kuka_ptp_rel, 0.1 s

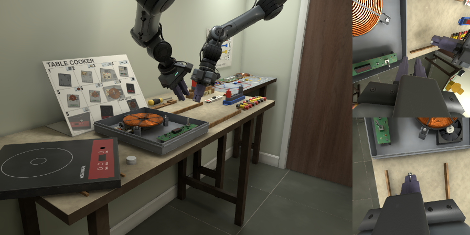R joints 52 16 -98 78 -41 -15 34, 389 48 904, 0 42 -91, 97 21 9, 2. L joints 18 50 -51 98 -55 -8 107, 348 172 949, -1 -57 -82, -1 -82 57, 18. Torso joints 655. Base. Camera -396 927 1195, 68 -66 -30, -69 -72 2

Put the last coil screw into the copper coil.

R: PTP_REL {A1 -2.83, A2 -0.48, A3 1.55, A4 0.13, A5 3.26, A6 0.40, A7 1.27}
R: GRIP(0.0)
L: PTP_REL {A1 0.05, A2 -0.07, A3 -0.01, A4 -0.05, A5 -0.02, A6 -0.02, A7 0.00}
